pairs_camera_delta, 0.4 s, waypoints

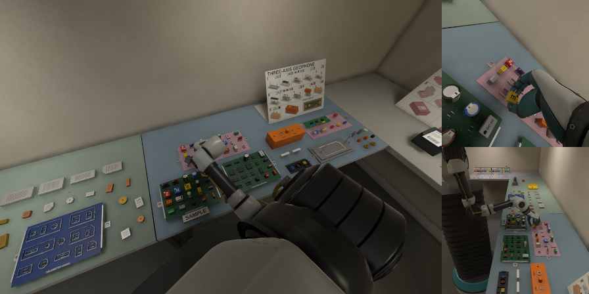R -94 54 836, -1 60 80, -53 -68 50, 22, tips 15 28 124, 24 64 126, 6 64 125, -10 40 58, -21 40 53. Base. Head -41 52. Camera 737, 0 -62 -78

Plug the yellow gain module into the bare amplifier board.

position x=+77 y=+11 z=-23 rotation rx=-0.4 ry=-21.9 rz=-27.5 grip=-15 thumb thumb_x=+1 thumb_y=+12 thumb_z=-3 index index_x=-1 index_y=-6 index_z=-2 middle middle_x=+0 middle_y=-4 middle_z=-2 ring ring_x=-1 ring_y=+2 ring_z=-2 little little_x=+0 little_y=+1 little_z=-1 | base forward=+0 left=+0 turn_left=+0.0
